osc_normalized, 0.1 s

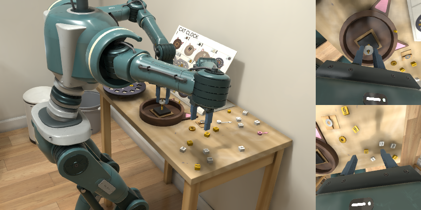R 333 -290 882, 0 0 -100, 0 -100 0, 69. L 335 -42 852, -1 1 -100, 69 -72 -1, 27. Base. Camera -382 -1105 1519, 48 74 -47, 85 -53 4

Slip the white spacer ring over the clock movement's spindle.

[0.000, 0.000, 0.000, 0.000, 0.000, 0.000, -0.25, 0.001, 0.000, -0.039, 0.000, 0.000, 0.000, 0.67, 0.000, 0.000, 0.000]
